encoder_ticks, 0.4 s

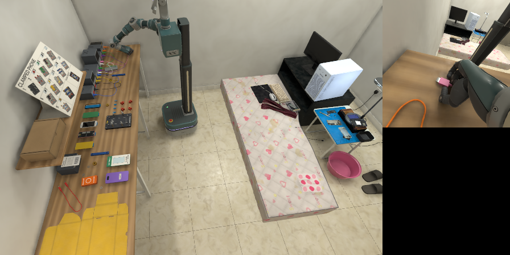R joints 75 50 -112 54 -82 104 28, 417 -481 -1, -19 -36 -91, -95 30 8, 15, tips 17 26 106, 17 68 107, 6 44 74, -10 40 66, -21 39 59. Torso joints 702. Base. Camera 253 1627 1305, -14 -58 -80, -97 25 -1
2901,2619,774,2663,1110,3231,2365,15,17,26,106,17,68,107,6,44,74,-10,40,66,-21,39,59,702,0,0,2048

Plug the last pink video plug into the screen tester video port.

2891,2610,774,2647,1111,3224,2357,14,17,28,106,18,66,107,6,44,75,-10,40,67,-21,39,60,702,0,0,2048
